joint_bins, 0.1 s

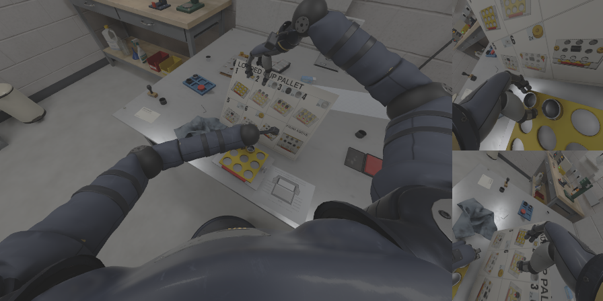R joints 78 52 -64 97 77 -71 12, 601 -223 1019, 0 0 -100, 87 50 0, 54, tips 15 12 125, 23 81 126, 6 81 125, -10 40 66, -21 39 59. L joints 56 -6 -87 80 19 -86 85, 490 -156 779, 0 -1 -100, -100 2 0, 46, tips 15 -16 125, 24 -77 126, 6 -76 126, -10 -40 63, -21 -40 57. Torso joints 660. Base. Camera 117 -13 1356, 51 -10 -86, -19 -98 0

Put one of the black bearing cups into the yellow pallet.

128 128 128 128 128 128 128 144 128 128 128 128 128 128 128 128 128 128 128 128 128 128 128 128 128 128 128 128 128 128 119 128 128 128 128 129 128 128 128 128 128 128 128 128 128 128 128 128 128 128
